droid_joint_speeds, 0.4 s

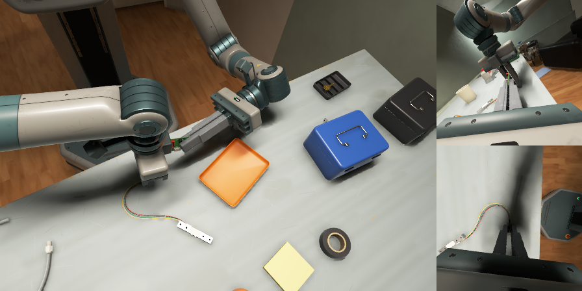R joints 84 1 -90 83 -97 96 171, 578 88 13, 1 -12 -99, -100 -3 0, 11. L joints 11 25 8 112 -80 77 -75, 554 184 82, 30 -94 -12, -90 -24 -38, 3. Torso joints 608. Camera 834 110 621, -42 23 -88, 33 94 9

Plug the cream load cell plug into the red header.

[0.03, 0.02, 0.03, 0.04, 0.02, 0.01, -0.03, 1.00, 0.00, 0.00, 0.00, 0.00, 0.00, 0.00, 0.00, 1.00, 0.000]
